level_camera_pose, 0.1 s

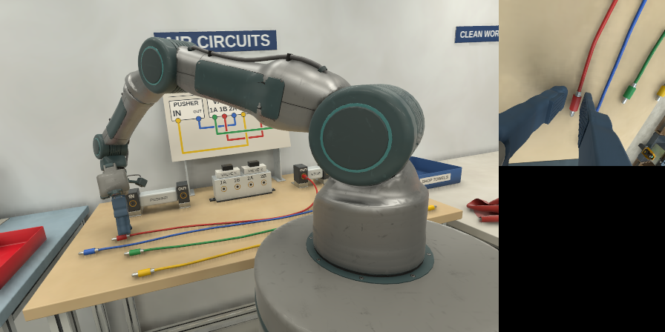R -388 342 726, 12 94 -31, 36 -33 -87, 24. Base. Camera 1230, -2 24 97, 100 8 0
R403585431512594469536467413024 B500500500

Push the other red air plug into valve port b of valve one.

R403588431512594469536467413018
